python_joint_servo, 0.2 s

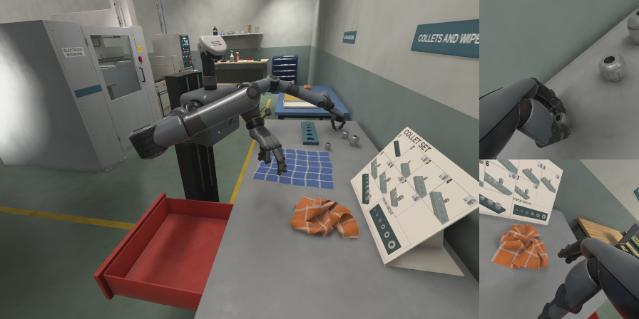R joints 43 87 -21 128 -114 96 -105, 470 -249 1039, 3 -1 -100, 88 -47 3, 96, tips 17 -13 122, 29 106 123, 6 107 125, -13 40 67. L joints 41 92 -62 75 91 -31 16, 577 661 879, 3 2 -100, -95 -31 -4, 17, tips 17 -30 123, 25 -65 125, 6 -62 125, -13 -40 62. Torso joints 606. Base. Camera 726 -881 1430, -46 75 -48, 87 50 -5
right.servo_j([0.751, 1.518, -0.359, 2.230, -1.994, 1.678, -1.841])
right.gripper.move(0.096)
right.move_thumb(0.017, -0.013, 0.122)
right.move_index(0.029, 0.106, 0.123)
right.move_middle(0.006, 0.107, 0.125)
right.move_ring(-0.013, 0.040, 0.067)
left.servo_j([0.719, 1.614, -1.090, 1.303, 1.593, -0.545, 0.285])
left.gripper.move(0.017)
left.move_thumb(0.017, -0.030, 0.123)
left.move_index(0.025, -0.065, 0.125)
left.move_middle(0.006, -0.062, 0.125)
left.move_ring(-0.013, -0.040, 0.062)
torso.move(0.606)
base.move(0.000, 0.000, 0.000)

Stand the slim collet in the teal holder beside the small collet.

left.gripper.move(0.002)
left.move_thumb(0.018, -0.040, 0.121)
left.move_index(0.025, -0.059, 0.123)
left.move_middle(0.006, -0.057, 0.123)
left.move_ring(-0.013, -0.040, 0.059)
